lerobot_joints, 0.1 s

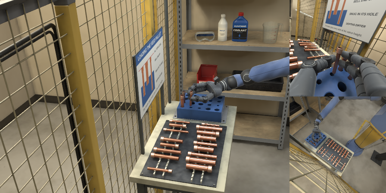R joints 37 62 -61 77 -2 48 134, 870 -430 128, 53 85 -7, 83 -50 25, 8, tips 0 -16 176, 15 18 177, -15 11 178. Torso joints 834. Base. Camera 139 1022 976, 52 -72 -46, -83 -55 -7
{"j1.pos": 37.2, "j2.pos": 62.1, "j3.pos": -61.0, "j4.pos": 76.9, "j5.pos": -1.7, "j6.pos": 48.0, "j7.pos": 134.2, "grip.pos": 5, "thumb_x.pos": 0.0, "thumb_y.pos": -15.8, "thumb_z.pos": 176.1, "index_x.pos": 15.2, "index_y.pos": 18.2, "index_z.pos": 177.3, "middle_x.pos": -15.2, "middle_y.pos": 11.0, "middle_z.pos": 178.0, "t1.pos": 833.8, "forward.pos": 0.0, "left.pos": 0.0, "turn_left.pos": 0.0}

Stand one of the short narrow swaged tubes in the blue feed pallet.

{"j1.pos": 37.2, "j2.pos": 62.0, "j3.pos": -60.9, "j4.pos": 76.7, "j5.pos": -2.1, "j6.pos": 48.0, "j7.pos": 134.8, "grip.pos": 0, "thumb_x.pos": 0.0, "thumb_y.pos": 1.7, "thumb_z.pos": 168.1, "index_x.pos": 15.2, "index_y.pos": 6.4, "index_z.pos": 172.7, "middle_x.pos": -15.2, "middle_y.pos": -4.9, "middle_z.pos": 171.0, "t1.pos": 833.8, "forward.pos": 0.0, "left.pos": 0.0, "turn_left.pos": 0.0}
